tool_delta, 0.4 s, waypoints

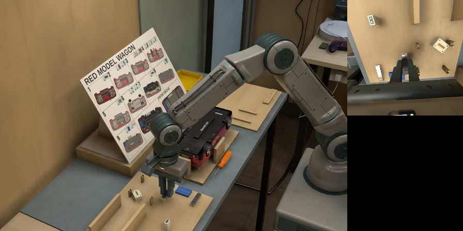R -34 938 976, -1 100 0, -88 -1 47, 12. Camera 983, -1 57 82, 100 2 0

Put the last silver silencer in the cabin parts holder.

R500501521500500500488
